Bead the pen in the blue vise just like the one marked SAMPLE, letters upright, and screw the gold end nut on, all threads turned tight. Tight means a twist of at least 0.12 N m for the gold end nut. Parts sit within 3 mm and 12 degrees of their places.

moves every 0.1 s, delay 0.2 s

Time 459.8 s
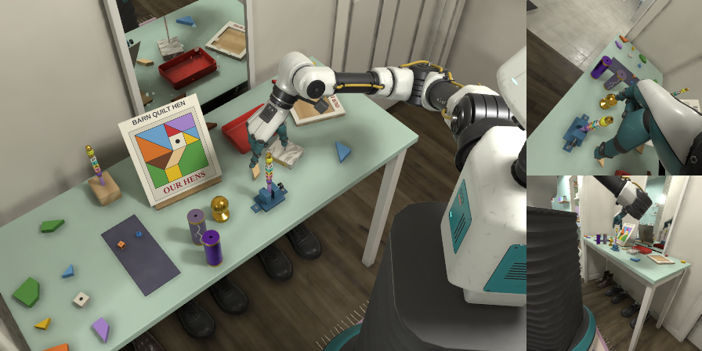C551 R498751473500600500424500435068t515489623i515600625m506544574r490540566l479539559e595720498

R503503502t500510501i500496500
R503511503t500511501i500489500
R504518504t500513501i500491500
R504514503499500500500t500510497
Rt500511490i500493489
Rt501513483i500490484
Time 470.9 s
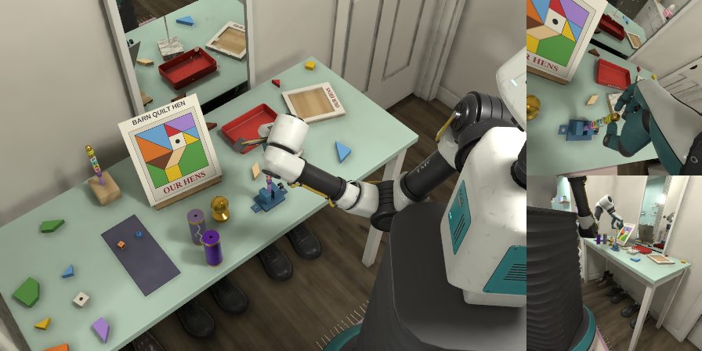C551 R499756473500600500467500595010t517529607i518565608m506543574r490540566l478539560e573755436

R501502502500480501500
R501501502500480501500
R502501503500480501500
R501501503499480500500
R501501503499479500500
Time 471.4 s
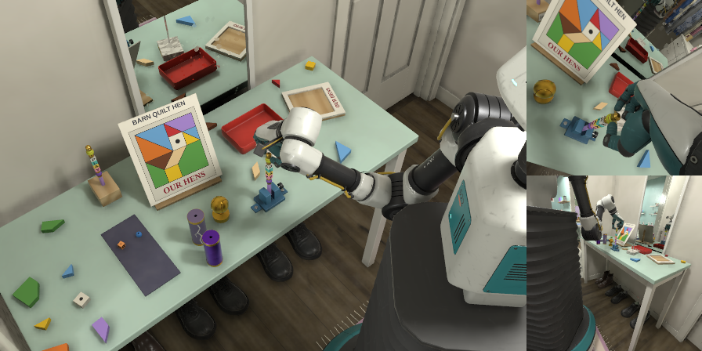C551 R499757473500600500436500577010t517529607i518565608m506543574r490540566l478539560e581756445

R501501503500480500500
R502501503500480501500
R502501503499480501500
R502501503499480500500
R502501503500480500500
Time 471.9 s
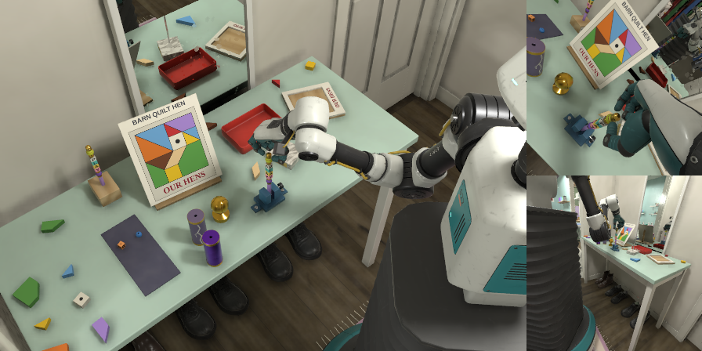C551 R499757473500600500413500549010t517529607i518565608m506543574r490540566l478539560e590752462

R502501503500480501500
R502500504499480501500
R502500504499480500500
R502501504500480500500
R503501503500480501500
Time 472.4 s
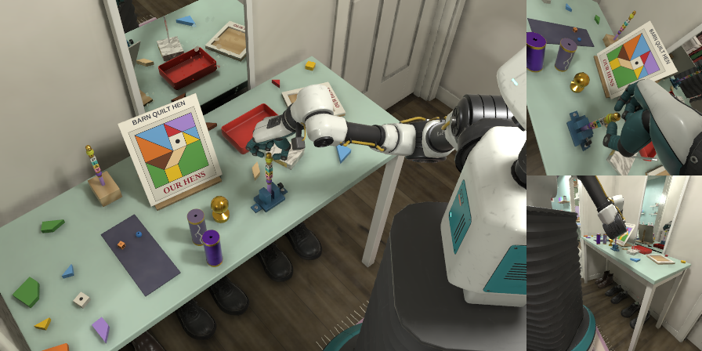C551 R499757473501600500401501511010t517529607i518565608m506543574r490540566l478539560e598740481

R503500503499480501500
R503501503499480500500
R502501503499480500500
R502500502499481500500
R503500502499488501500
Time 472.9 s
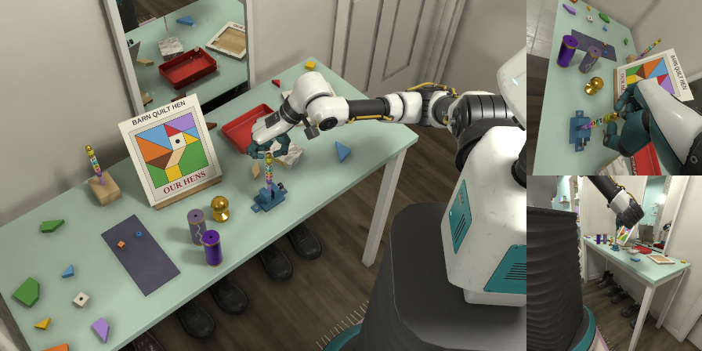C551 R499757473501600500402501479010t517529607i518565608m506543574r490540566l478539560e601727493

R503500502
hold
hold
hold
R503501503500500500500
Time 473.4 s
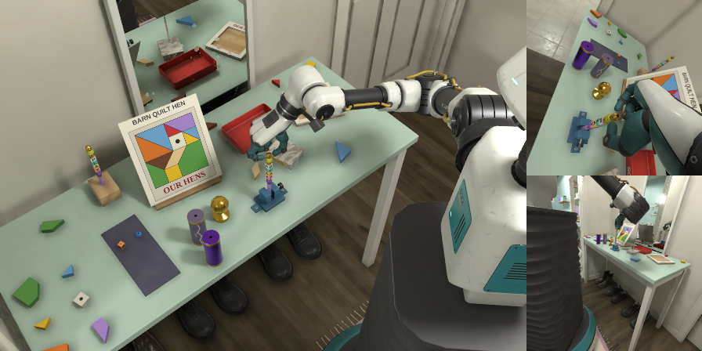C551 R498756473500600500406500465010t517529607i518565608m506543574r490540566l478539560e600725495

Rt500505500i500495500
hold
Ri500495500
Rt501500500i501495500
Rt501497500i501495500
Ri500495500
Rt500507496i501493495m500500499r500500499l501500499
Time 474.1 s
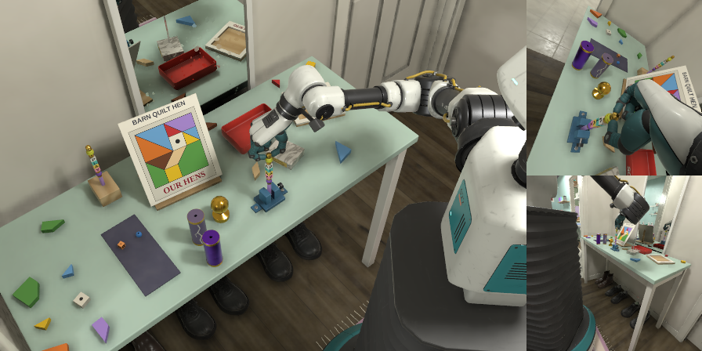C551 R498757473500600500406500465004t517532607i518559608m506543574r490540566l478539560e600725495

R504501502t501517491i503486490m500500497r500500497l501500497
Rt502523487i504481485
Rt502520488m500500497r500500497
Rt503521487i505479485m500500497r500500497l501500498
Rm500500497l501500498
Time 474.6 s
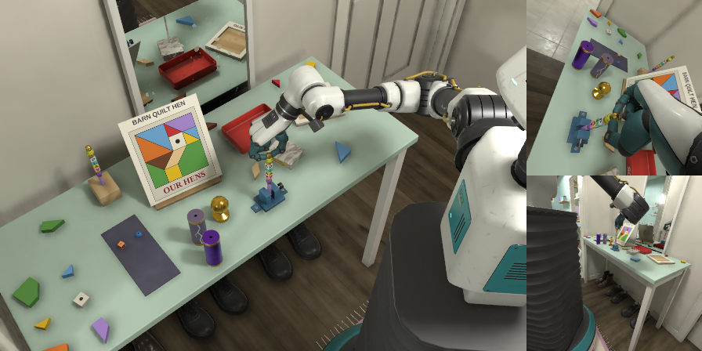C551 R498757473500600500406500465001t518534606i519557608m507543571r490540563l479539557e600725495

Rm500500497r500500497l500500498
Rm500500497r500500497l500500498
hold
R504501502501501500500t503521487m500500497r500501497l500501498
R504501503501508500500
